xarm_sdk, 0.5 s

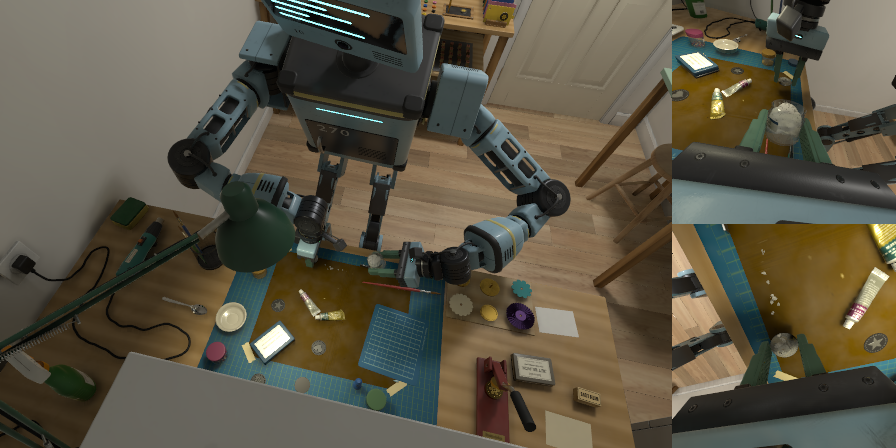R 401 -27 810, 0 -1 -100, 100 1 0, 37. L 399 152 862, 0 -91 -42, -100 0 0, 42. Base. Camera 901 153 1760, -55 -13 -83, -27 96 3
right.set_servo_cartesian([401.1, -27.5, 810.4, -180.0, 0.5, 90.8])
right.set_gripper_position(287)
left.set_servo_cartesian([399.2, 151.8, 862.1, -179.8, -64.9, -90.3])
left.set_gripper_position(327)
base.move(0.0, 0.0, 0.0)

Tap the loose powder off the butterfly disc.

right.set_servo_cartesian([401.5, -8.4, 889.2, -179.8, 0.6, 90.8])
right.set_gripper_position(271)
left.set_servo_cartesian([399.4, 101.7, 859.4, -179.4, -69.0, -90.3])
left.set_gripper_position(252)
base.move(-0.1, 0.0, 0.0)
